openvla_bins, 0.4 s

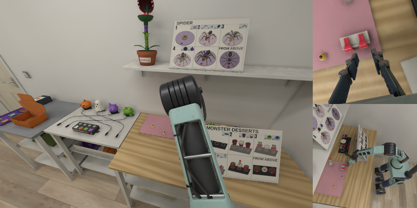R 204 230 816, 8 61 79, 97 12 -19, 36. Base. Head 5 31. Camera 697, 0 -86 -52

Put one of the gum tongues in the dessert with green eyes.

128 129 131 128 128 128 67 128 128 128 128 128
